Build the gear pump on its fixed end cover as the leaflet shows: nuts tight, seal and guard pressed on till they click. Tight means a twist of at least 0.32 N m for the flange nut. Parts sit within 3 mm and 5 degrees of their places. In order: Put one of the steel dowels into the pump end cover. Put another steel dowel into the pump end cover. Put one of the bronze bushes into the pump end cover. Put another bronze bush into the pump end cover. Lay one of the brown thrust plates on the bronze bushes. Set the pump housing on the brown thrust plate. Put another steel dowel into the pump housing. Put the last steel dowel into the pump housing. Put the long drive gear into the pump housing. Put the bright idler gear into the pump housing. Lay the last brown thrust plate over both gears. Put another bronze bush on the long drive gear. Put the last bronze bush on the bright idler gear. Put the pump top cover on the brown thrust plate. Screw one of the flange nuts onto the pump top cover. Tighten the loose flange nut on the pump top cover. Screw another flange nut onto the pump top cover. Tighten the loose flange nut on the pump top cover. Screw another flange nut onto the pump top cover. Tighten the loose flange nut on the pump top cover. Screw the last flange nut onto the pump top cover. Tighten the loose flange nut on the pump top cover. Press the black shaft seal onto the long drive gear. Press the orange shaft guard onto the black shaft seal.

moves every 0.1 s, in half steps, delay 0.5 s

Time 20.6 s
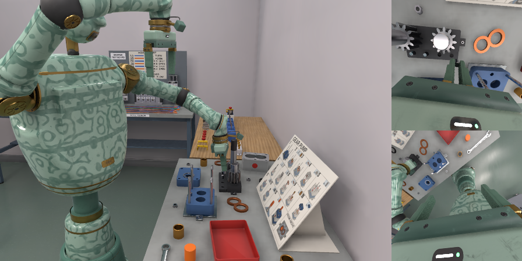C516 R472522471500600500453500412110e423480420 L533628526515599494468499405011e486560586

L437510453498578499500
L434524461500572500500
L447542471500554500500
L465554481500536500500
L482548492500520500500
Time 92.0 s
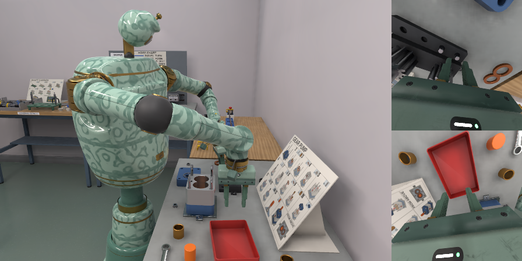C516 R531622441500600500400500507043e475539405 L534647566517599503482500598026e512557625

hold
L498500499500500500474
hold
hold
hold
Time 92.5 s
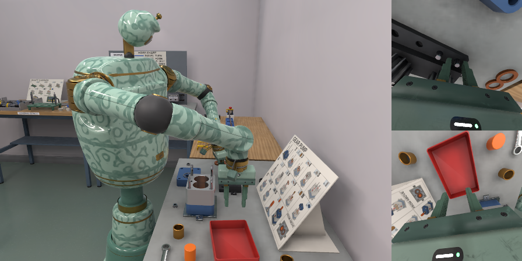C516 R531622441500600500400500507043e475539405 L534652566517599503482500598026e512559624

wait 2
L500480500
L500456500
L498428499
L496408494
L487404479500498500500
L476414459500494500500
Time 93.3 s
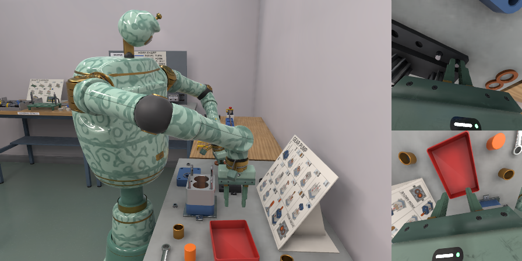C516 R531622441500600500400500507043e475539405 L534651566517599503482500598011e512559624

L464434437500492500500
L454450419502490501500e560518441
L449460411502490501500
L446464407500490500500
L444466408500490500500
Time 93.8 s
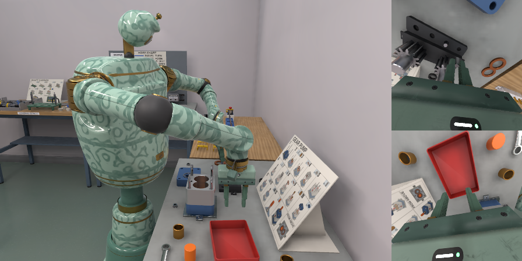C516 R531622441500600500400500507043e475539405 L532629563517598503481501598011e511551627

L445466409500490500500
L445466409499490502500
L445466409499488502500
L445470409499488502500
L445476409499490502500
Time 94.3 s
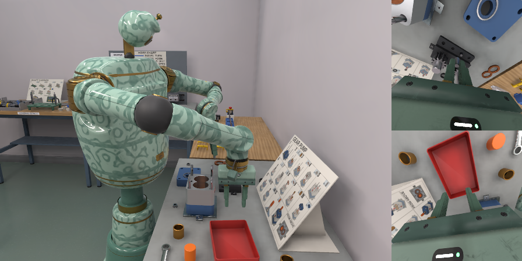C516 R531622441500600500400500507043e475539405 L518617540517598504472501596011e529556604

L449498415499490502500
L454520426499490502500e482516399
L465548444497494501500e477546436
L478566465498496499500e477562468
L488560482
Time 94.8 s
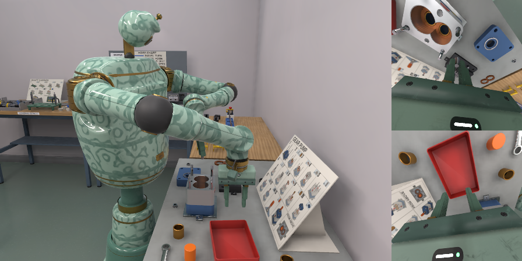C516 R531622441500600500400500507043e475539405 L504609515516599506462500593011e539550565

L496542494
L498522499497500501500
hold
hold
hold
